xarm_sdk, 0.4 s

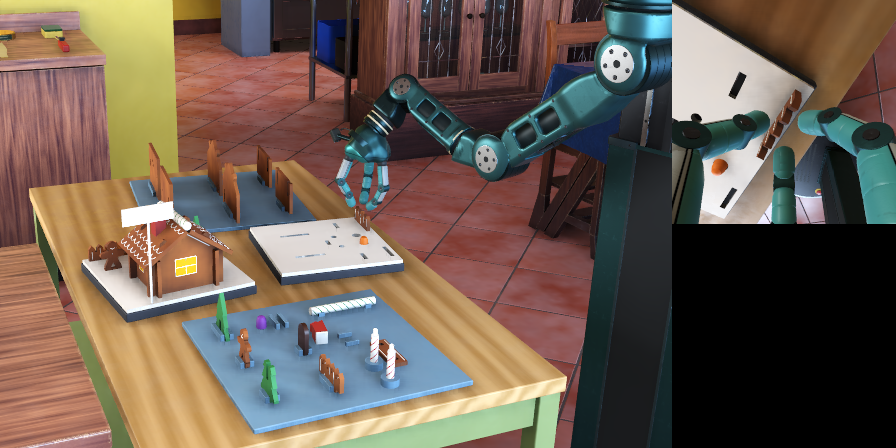R 147 -551 75, 8 -4 -100, -90 42 -9, 27, tips 0 -22 152, 19 11 153, -19 11 153. Base. Camera 1558 825 783, -65 -67 -36, -72 69 2
arm.set_servo_cartesian([147.1, -550.6, 74.8, -174.9, 0.1, -114.8])
arm.set_gripper_position(156)
arm.move_thumb(0.0, -22.0, 152.4)
arm.move_index(19.0, 11.0, 152.9)
arm.move_middle(-18.9, 10.9, 152.9)
base.move(0.0, 0.0, 0.0)

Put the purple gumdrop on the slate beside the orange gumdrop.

arm.set_servo_cartesian([207.8, -521.7, 118.3, -174.0, 0.3, -113.5])
arm.set_gripper_position(160)
arm.move_thumb(0.0, -22.4, 152.4)
arm.move_index(18.7, 10.7, 152.3)
arm.move_middle(-18.6, 10.7, 152.3)
base.move(-0.2, 0.0, 0.0)
